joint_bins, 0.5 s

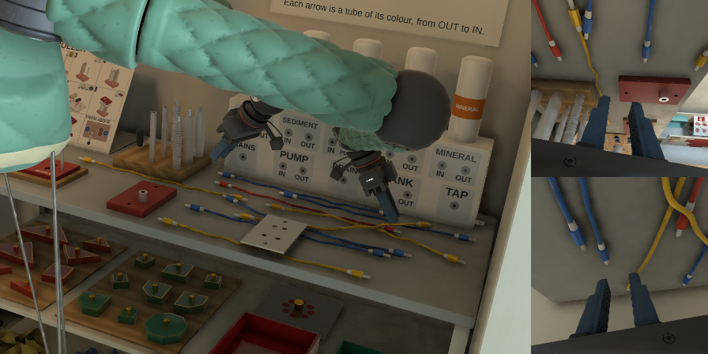R joints 76 34 -103 92 46 -86 117, 858 -216 925, 34 -44 -83, 75 66 -4, 23. L joints 91 25 -119 110 -87 96 16, 593 112 984, -25 52 -81, -92 -38 4, 23. Torso joints 858. Base. Camera -172 -1197 1535, 53 77 -37, 84 -53 9

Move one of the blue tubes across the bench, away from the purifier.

123 127 122 123 114 116 162 52 120 108 119 104 116 134 114 53 128 128 128 128
